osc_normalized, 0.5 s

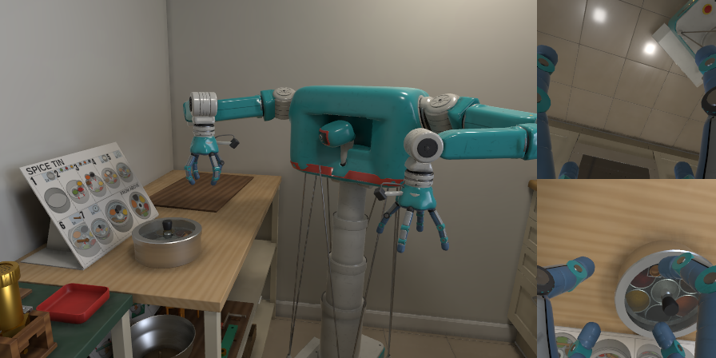R 469 -261 207, 0 0 -100, 98 -19 0, 69, tips 0 -41 123, 41 0 123, 0 41 123, -41 0 123. L 375 311 148, 0 0 -100, 0 -100 0, 126, tips 0 73 123, 73 0 123, 0 -73 123, -73 0 123. Base. Camera 1222 518 492, -78 -57 -26, -59 80 2

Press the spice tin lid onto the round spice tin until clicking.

done
